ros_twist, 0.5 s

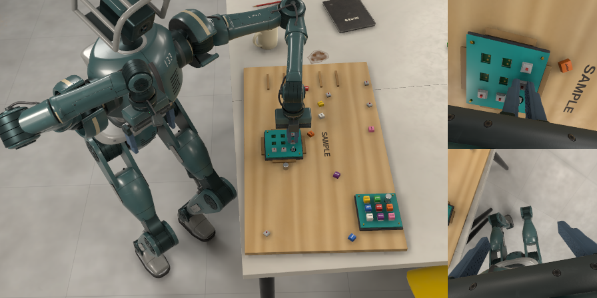R 322 -144 374, 0 0 -100, 0 -100 0, 110. L 386 310 49, 0 0 -100, 68 73 0, 11. Base. Camera 1239 -590 1450, -53 38 -76, 66 75 -8

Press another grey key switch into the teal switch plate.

right_twist: {linear: {x: 0.000, y: 0.000, z: 0.000}, angular: {x: 0.00, y: 0.00, z: 0.00}}
right_gripper: {position: 0.110}
left_twist: {linear: {x: -0.010, y: 0.035, z: 0.036}, angular: {x: 0.00, y: 0.00, z: 0.04}}
left_gripper: {position: 0.024}
cmd_vel: {linear: {x: 0.000, y: 0.000}, angular: {z: 0.000}}
